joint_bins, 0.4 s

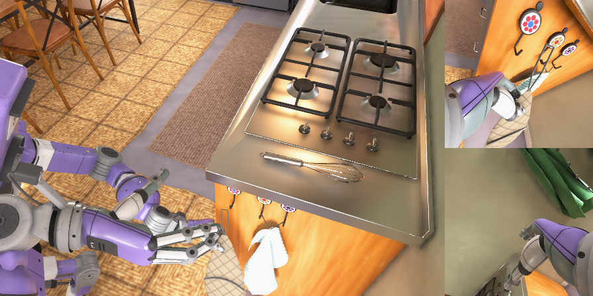R joints 45 111 44 129 -110 81 -24, 468 -303 1254, 93 32 -17, 31 -95 -11, 96, tips 15 -12 123, 21 106 124, 4 106 125, -13 107 122. L joints 84 12 -77 91 2 -62 156, 595 -138 698, 41 -80 -45, -72 -58 37, 6, tips 15 -37 123, 21 -58 125, 5 -57 123, -12 -55 120. Torso joints 258. Camera 413 -562 1650, 27 62 -74, 92 -40 0

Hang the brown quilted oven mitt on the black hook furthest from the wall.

128 128 128 128 128 128 128 255 128 128 128 128 128 128 128 128 128 128 128 128 100 128 158 113 124 149 117 0 129 128 128 128 128 128 128 128 128 128 128 128 128
